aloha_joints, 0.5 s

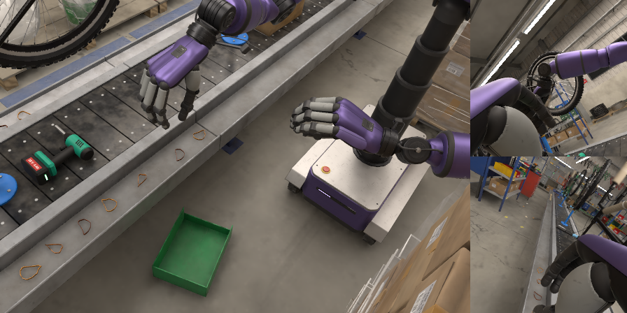R joints 35 23 -11 86 17 -69 22, 964 -465 894, 19 8 -98, 97 -19 17, 42, tips 26 48 218, 37 116 219, 7 116 219, -22 117 213, -49 120 191. L joints 41 26 -73 91 -5 12 55, 675 -159 874, 22 -78 -59, -28 53 -80, 56, tips 26 -41 218, 37 -123 220, 7 -123 219, -22 -124 213, -48 -128 191. Torso joints 524. Camera 1575 161 1779, -54 -34 -77, -62 77 10
[0.721, 0.460, -1.266, 1.595, -0.084, 0.206, 0.965, 0.33, 0.026, -0.041, 0.218, 0.037, -0.123, 0.220, 0.007, -0.123, 0.219, -0.022, -0.124, 0.213, -0.048, -0.128, 0.191, 0.616, 0.398, -0.193, 1.504, 0.303, -1.196, 0.384, 0.25, 0.026, 0.048, 0.218, 0.037, 0.116, 0.219, 0.007, 0.116, 0.219, -0.022, 0.117, 0.213, -0.049, 0.120, 0.191, 0.524]

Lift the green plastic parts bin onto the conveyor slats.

[0.768, 0.315, -1.293, 1.320, -0.275, 0.297, 0.838, 0.33, 0.026, -0.040, 0.218, 0.037, -0.123, 0.219, 0.007, -0.123, 0.219, -0.022, -0.124, 0.213, -0.048, -0.129, 0.191, 0.888, 0.168, -0.408, 1.113, -0.105, -1.263, 0.525, 0.25, 0.027, 0.048, 0.218, 0.037, 0.116, 0.219, 0.007, 0.115, 0.219, -0.022, 0.117, 0.213, -0.049, 0.120, 0.191, 0.524]
